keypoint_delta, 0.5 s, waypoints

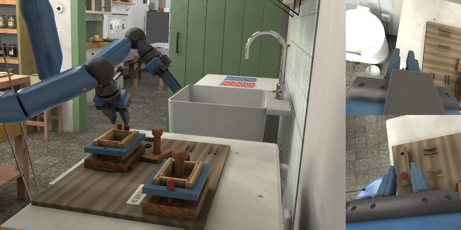R -152 304 1209, 16 74 65, 97 0 -23, 31. L 19 229 1390, 66 73 -17, -23 -1 -97, 17. Base. Camera 397, 1 23 97, 100 -4 0

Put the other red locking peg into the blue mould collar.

R500517499500499501500499501 L499500500 B500500500
